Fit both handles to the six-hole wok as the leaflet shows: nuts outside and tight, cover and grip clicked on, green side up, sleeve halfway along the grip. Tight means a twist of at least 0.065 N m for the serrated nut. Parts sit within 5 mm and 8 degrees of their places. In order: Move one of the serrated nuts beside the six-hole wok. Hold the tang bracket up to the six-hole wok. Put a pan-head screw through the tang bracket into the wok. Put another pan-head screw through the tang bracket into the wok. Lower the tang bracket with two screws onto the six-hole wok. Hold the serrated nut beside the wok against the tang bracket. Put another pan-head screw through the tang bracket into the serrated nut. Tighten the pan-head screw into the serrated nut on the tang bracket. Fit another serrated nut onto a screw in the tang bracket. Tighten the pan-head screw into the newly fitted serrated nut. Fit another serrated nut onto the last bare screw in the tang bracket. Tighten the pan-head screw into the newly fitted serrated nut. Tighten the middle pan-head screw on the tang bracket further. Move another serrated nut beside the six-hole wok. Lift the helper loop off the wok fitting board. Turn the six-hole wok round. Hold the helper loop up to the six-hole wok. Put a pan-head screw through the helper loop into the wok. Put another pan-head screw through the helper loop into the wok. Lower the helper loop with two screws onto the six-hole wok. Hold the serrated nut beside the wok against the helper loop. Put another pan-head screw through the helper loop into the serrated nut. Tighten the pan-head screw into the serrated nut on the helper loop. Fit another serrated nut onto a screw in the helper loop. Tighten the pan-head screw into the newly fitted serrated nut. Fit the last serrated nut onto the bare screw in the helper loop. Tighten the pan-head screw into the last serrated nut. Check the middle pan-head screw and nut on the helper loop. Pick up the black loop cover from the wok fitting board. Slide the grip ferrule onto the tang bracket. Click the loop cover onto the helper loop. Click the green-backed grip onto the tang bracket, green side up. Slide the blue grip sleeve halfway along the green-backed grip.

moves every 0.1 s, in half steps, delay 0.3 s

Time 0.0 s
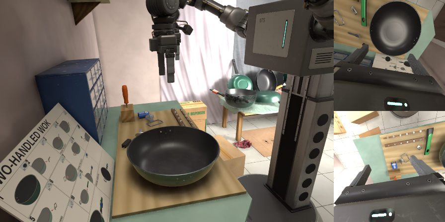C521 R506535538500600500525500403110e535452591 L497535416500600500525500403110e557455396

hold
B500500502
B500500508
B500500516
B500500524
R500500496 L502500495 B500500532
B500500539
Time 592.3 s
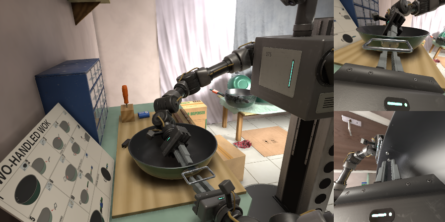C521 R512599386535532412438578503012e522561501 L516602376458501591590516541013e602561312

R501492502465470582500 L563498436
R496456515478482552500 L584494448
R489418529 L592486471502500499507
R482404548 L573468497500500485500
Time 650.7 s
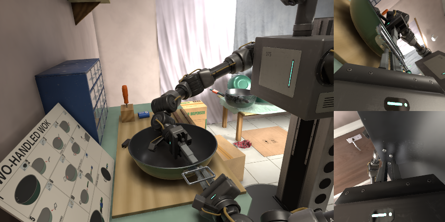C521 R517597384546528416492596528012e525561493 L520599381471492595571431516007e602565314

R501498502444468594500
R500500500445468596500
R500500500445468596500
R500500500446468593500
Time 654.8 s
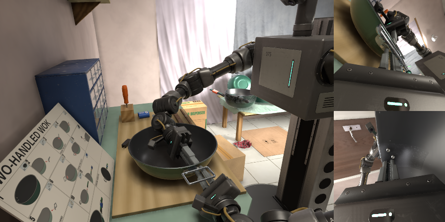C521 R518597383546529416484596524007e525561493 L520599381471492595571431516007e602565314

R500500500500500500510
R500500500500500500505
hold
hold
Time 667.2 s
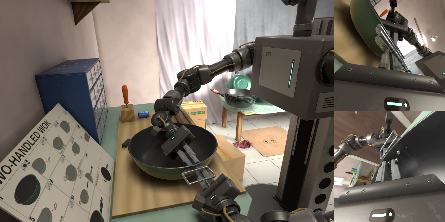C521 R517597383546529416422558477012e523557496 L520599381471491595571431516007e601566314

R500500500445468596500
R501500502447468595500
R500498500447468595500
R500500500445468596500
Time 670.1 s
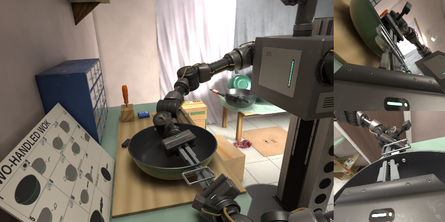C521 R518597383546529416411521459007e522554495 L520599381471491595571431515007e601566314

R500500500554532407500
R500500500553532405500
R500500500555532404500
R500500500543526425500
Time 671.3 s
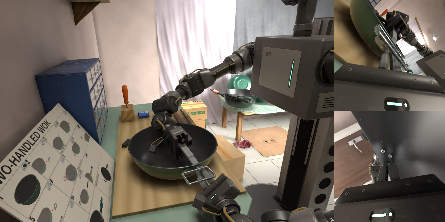C521 R518597383546528416502595532007e525562493 L520599381470493595573434518007e601565313

L498500501485492525500
L498500501485492525500
L498502501487492524500
L498500501491494515500
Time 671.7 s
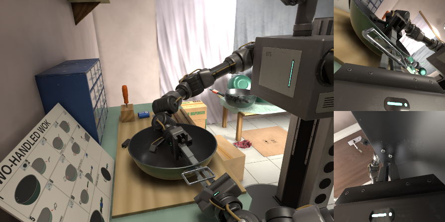C521 R518597383546528416502595532007e525562493 L519599381465496594582451528007e602562312

L498500501496498506500
hold
hold
L498500501492496512500
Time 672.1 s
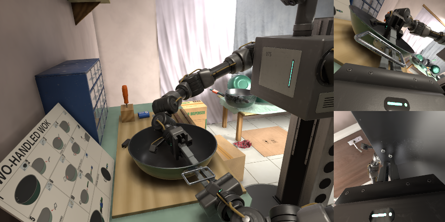C521 R518597383546528416502595532007e525562493 L519599381461498592586464535007e604561311

L498500501487492524500
L498500501483490530500
L498500501483490530500
L498500501483490530500
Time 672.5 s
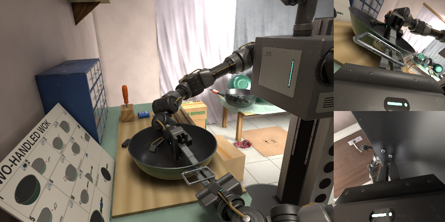C521 R518597383546528416502595532007e525562493 L519599381460499592587469538007e604560311

L497500499483490530500
L497500499483490530500
L497500499481490531500
L497500499481490531500
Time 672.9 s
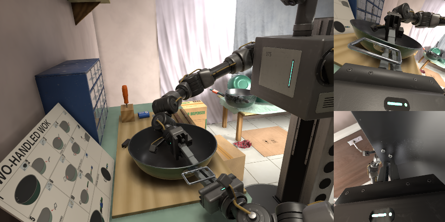C521 R518597383546528416502595532007e525562493 L519599381454500589588493546007e605559310

L498500501484490527500
L498500501491494518500
L498500501495498509500
hold
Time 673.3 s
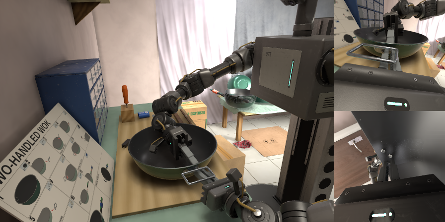C521 R518597383546528416502595532007e525562493 L518599381447500585584517552007e607559309

hold
L498500501500500500510
L498500501500500500506
hold
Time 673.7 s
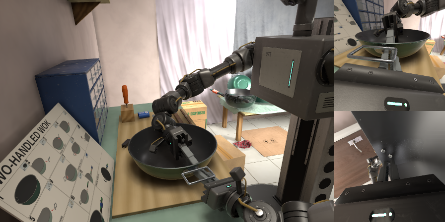C521 R518597383546528416502595532007e525562493 L518599381446499584582524553007e607559309

hold
L502500499501500497500
L503500501507504486500e493490499
L503500501513508476500
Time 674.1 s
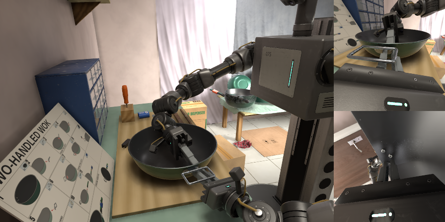C521 R518597383546528416502595532007e525562493 L518599381446499584582524553013e607559309

L501500502517510470500
L503500501519510469500
L503500501517510470500
L501500502517512470500
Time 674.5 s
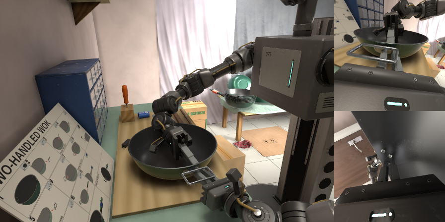C521 R518597383546528416502595532007e525562493 L518599381449500586585511551013e606558309

L502498504516512468500
L503498503516510468500
L503498501517510470500
L502500499517510470500
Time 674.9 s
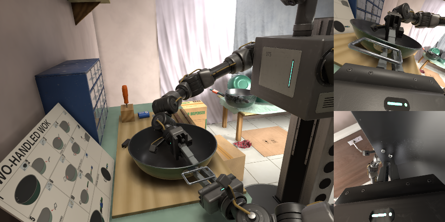C521 R518597383546528416502595532007e525562493 L519599381456500590589486544013e605559310

L503500501517510470500
L501498502519510469500
L502500504519510469500
L503500501517510470500
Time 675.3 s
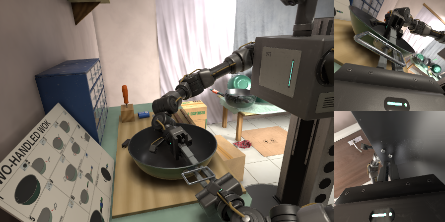C521 R518597383546528416502595532007e525562493 L519599381462498593586462535013e603560311

L503498501517510470500
L503498501515510471500
L501498502511508482500
hold
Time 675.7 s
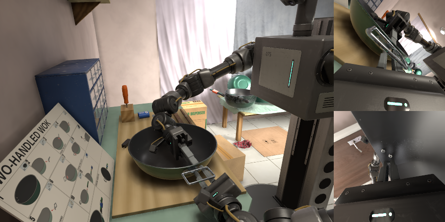C521 R518597383546528416502595532007e525562493 L520599381468494595577441523013e602563312

hold
L500500500
hold
L500500500500500500487
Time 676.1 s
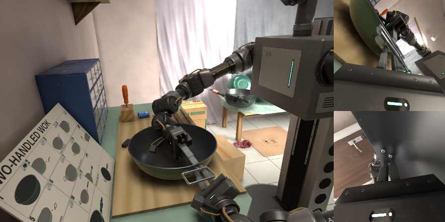C521 R518597383546528416502595532007e525562493 L520599381471492595571431515013e601566314

hold
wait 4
L500500500495498504500
L500500500491494513500
L498500501486492522500
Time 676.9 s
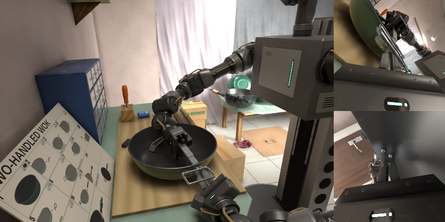C521 R518597383546528416502595532007e525562493 L520599382472492595571431515007e601566314

L498502501486492526500
L497502499486492526500
L498500501485490525500
L497500499485490525500
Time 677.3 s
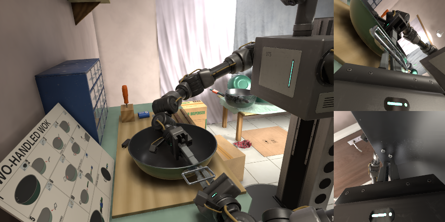C521 R518597383546528416502595532007e525562493 L520599381469494595576438521007e602564313

L497500499485492525500
L497500499490494520500
L500500500494496511500
L500500500
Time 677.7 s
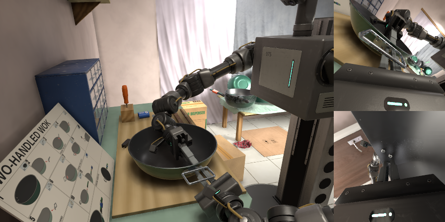C521 R518597383546528416502595532007e525562493 L519599381463498593584457532007e603561311

hold
hold
L498500501492496512500
L497500499487492524500
L497500499483490530500
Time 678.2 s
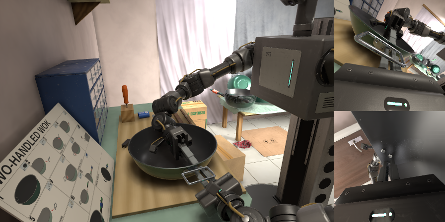C521 R518597383546528416502595532007e525562493 L519599381462498592586464535007e603561311

L497500499483490530500
L497500499483490530500
L497500499483490530500
L497500499483488530500
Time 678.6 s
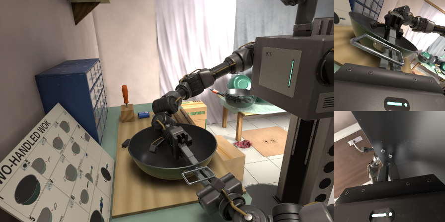C521 R518597383546528416502595532007e525562493 L519599381458500591588478541007e604560310

L497500499482488533500e503492497
L497500499482490533500
L497500499484490527500
L497500499489494518500
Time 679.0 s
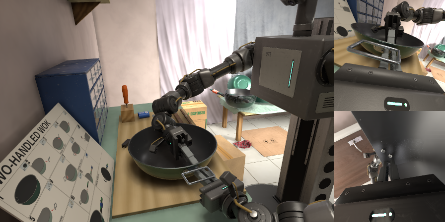C521 R518597383546528415502595532007e525562493 L519599381451500587587501548007e606559309

hold
L500500500
hold
hold
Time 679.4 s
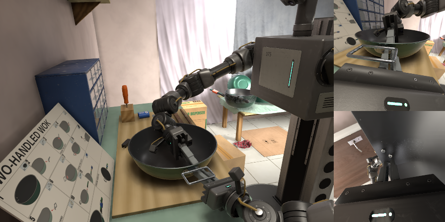C521 R518597383546528415502595532007e525562493 L518599381446500584582522553007e606558309

R502500499502500499510 L500500500500500500510
R502500499502500499505 L500500500500500500506
hold
hold
hold
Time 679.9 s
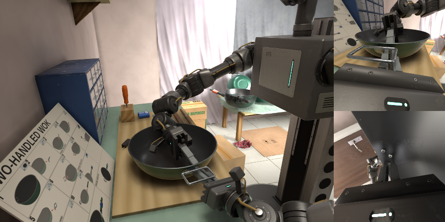C521 R518597383546528416502595532012e525562493 L518599381446500584582523552007e606558309

hold
hold
hold
hold
hold
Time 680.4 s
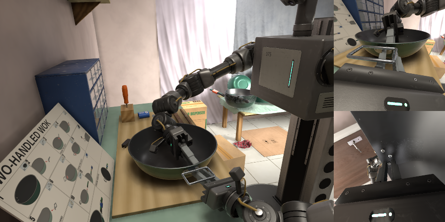C521 R518597383546528416502594533012e525562493 L518599381446499584582523552017e606558309

R494496511 L506500493503500497500
R488492521496498506500 L511502486507502490500
R489492518482488533500 L510502484511506482500
R495496509465478562500 L508502490517510475500
R501500502455472578500 L506500493518510472500
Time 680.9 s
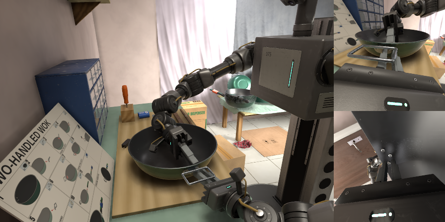C521 R518597383546528416502594533012e525561493 L518599380446499584582522552013e607558309

R500500500452472582500 L506502493517510470500
R500498500452472582500 L506500493515510471500
R498498501452474582500 L507500490515510471500
R501500502453472584500 L509500487514510474500
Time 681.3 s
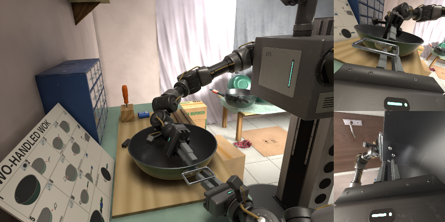C521 R516596386546529416464593512012e523559497 L520600378451499587587504549013e608558309

R501500502454472581500 L516502477511508477500
R500500500454472581500 L532500454507506486500
R501494502457474577500 L550498431
R495456513471484551500 L568492429
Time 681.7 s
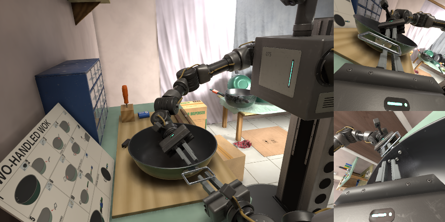C521 R516596386546528416417548471012e521556498 L522600375458499591589479541013e607559309

R485418529 L576484445501500497507
R477404546e476448557 L564468481500500485500
R477418559 L543454511499500470500
R473438579500504500500 L528448527498502463500
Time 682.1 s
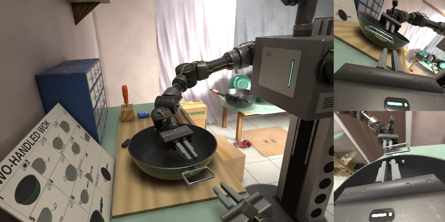C521 R515591387546528416412500452012e520551500 L533599362459500591588474539013e616556306

R468454597500506500500 L524452528498502461500
R466468608500506500500 L521458532497500460500
R467474610499506498500 L518464538497498460500
R469478609499506498500 L512468545498496461500
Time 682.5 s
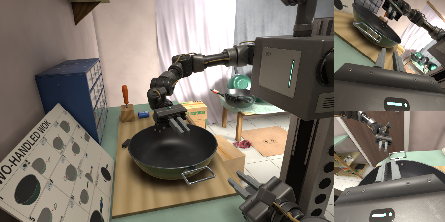C521 R510576401544528415411499454012e516541514 L541591364460508591581456539020e627546302

R467478610502506499500 L507472554498496461500
R467478610500506500500 L504476562498494461500
R467478610500506500500 L501478568496494462500
R465478611500506500500 L496482572495492460500e462488500
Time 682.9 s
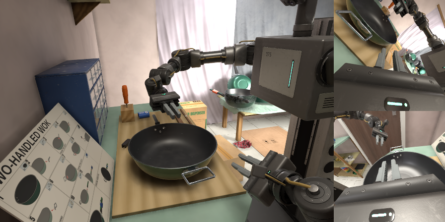C521 R504570423540528413409500459012e516537536 L544583372462521590565437542020e632539301

R465476611500506500500 L492484574495492460500
R466478613500506500500 L493488571496490462500
R467478610499506498500 L495488571497488464500
R467476610500506500500 L494488569496486462500
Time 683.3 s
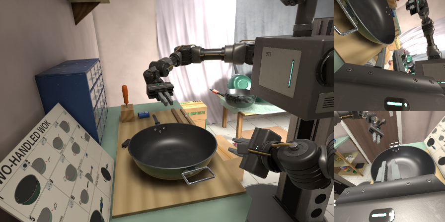C521 R498565445535528411407499463012e520533555 L545579386465534587543423547020e629537301

R469478609500506500500 L493488570496486462500
R467478610500506500500 L492490568495486465500
R467478606499506498500 L489494567495486465500
R473482585500506500500 L486496566494484463500
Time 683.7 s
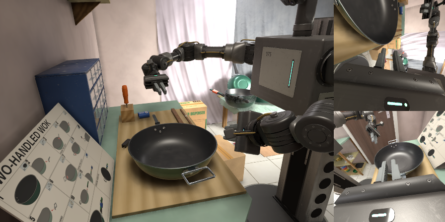C521 R491561468531528409405499468012e527529570 L544577400469546583518417552020e617536303

R481488559500504500500 L484498565495484465500
R490494531 L482500566493482466500e399464544
L478504563493480466500
L476504562491480467500
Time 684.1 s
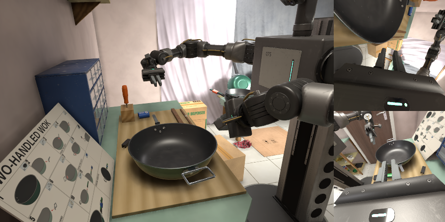C521 R486557488527527408404499472012e533526580 L541576414473556578491418556020e599533308

L473508561491480467500
L471510562492478468500
L471512562490476469500
L470512560490476469500
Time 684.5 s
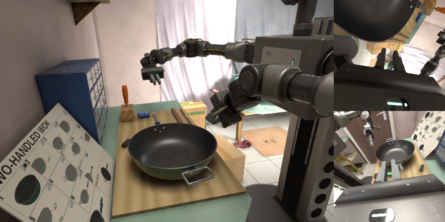C521 R485557490527527408404500472012e534525581 L537577427478566571464426557020e579527318

L468512559490476469500e431468585
L468512559489476472500
L468512559489474472500
L470510558488474475500
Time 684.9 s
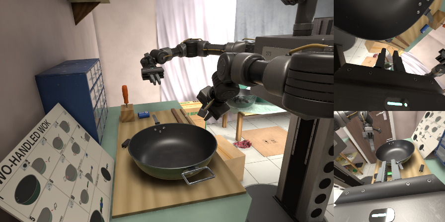C521 R485557490527527408404500472012e534525581 L531579440482575563440441554020e562522334

L470512560488474475500
L470510560488472475500
L469510561488472475500
L468510559487472477500
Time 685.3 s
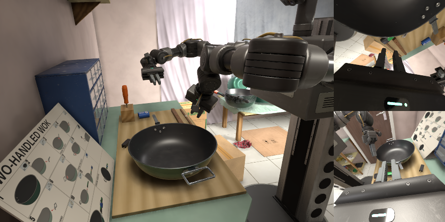C521 R485557490527527408404500472012e534526581 L525582452487583554421458546020e551517353

L468512559485472478500
L468512559485470478500
L470510558486470480500e488486611
L470510558484468481500
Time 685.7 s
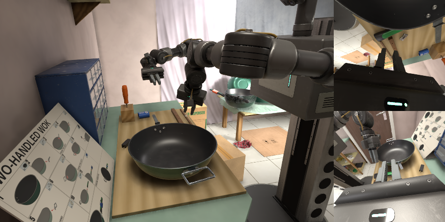C521 R485557490527527408404500472012e534526581 L518584464493589544408477532020e544514373

L469510556485470483500
L475508547487476486500
L484506532491484491500
L492502517496490495500
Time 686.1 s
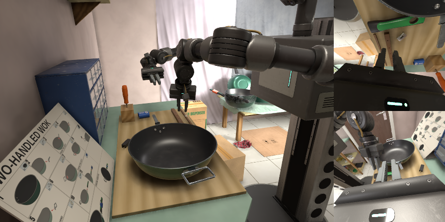C521 R485557490527527408404500472012e534526581 L513586475498594535401492515020e541512395

hold
hold
hold
hold
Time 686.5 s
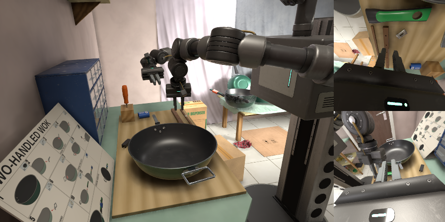C521 R485557490527527408404500472012e534526581 L509588482501596528400501502020e542512411

B500500496
B500500483
B500500465
R501498506 L502500504 B500500449
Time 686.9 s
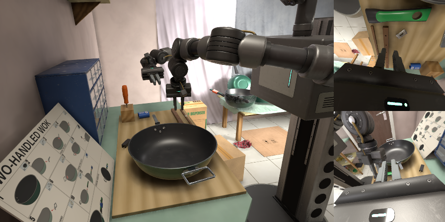C521 R485557490527527408404500472012e534526581 L509588482501596528400500502020e542512411

R502498508 L501500506 B500500439
R503498505 B500500434
R503500501 B500500437
L502498499 B500500446
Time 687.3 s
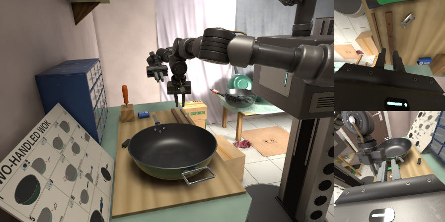C521 R489556507516528405401500483012e545526590 L512588497504596528401500513020e538512420

B500500458
B500500475
R498500496 L498500496
R497500493 L497500495
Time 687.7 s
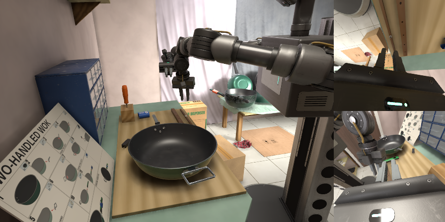C521 R499556534499527404400500501012e570526605 L520588519509596527405500530020e532512439

hold
hold
hold
L501528502
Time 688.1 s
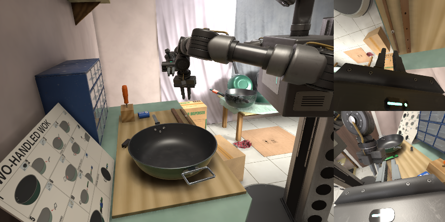C521 R501557537497527404400500503012e576526608 L521588522510596527406500533020e531512444

L500554500
L500570500
L498564501
L501542502
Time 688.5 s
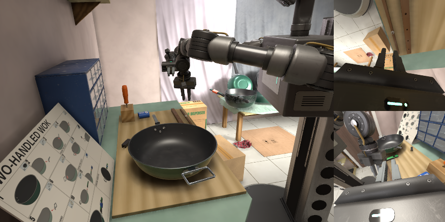C521 R501556537497527404400500503012e576526608 L521591522510596527405501533020e531514444

hold
hold
hold
hold
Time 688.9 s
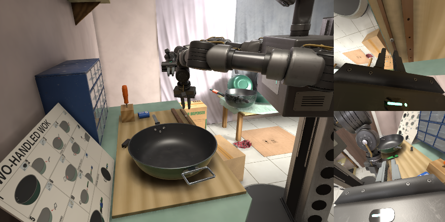C521 R501557537497527404400500503012e576526608 L521602522510596527405501533020e530522445

L500500500
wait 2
L496524495
L494546492
L494550492
L497534495501500502500
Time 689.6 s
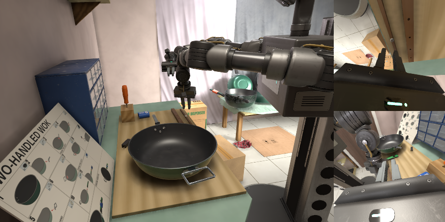C521 R501557537497527404400500503012e576526608 L521602522510596527405500533020e530522445

L499518498
L500508500
hold
hold
